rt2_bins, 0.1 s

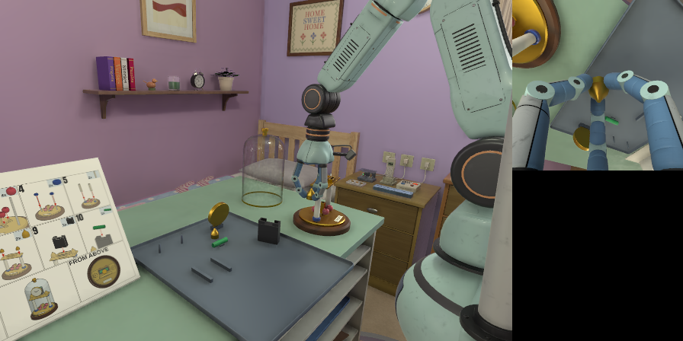R 371 -10 1010, 0 1 -100, -10 100 1, 18, tips 0 -15 146, 15 8 146, -16 10 146. Base. Camera -68 681 1298, 66 -70 -27, -72 -69 3

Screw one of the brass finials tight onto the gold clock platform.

0 134 111 133 128 128 126 250 128 128 128 128 128 128 128 128 128 128 128 128
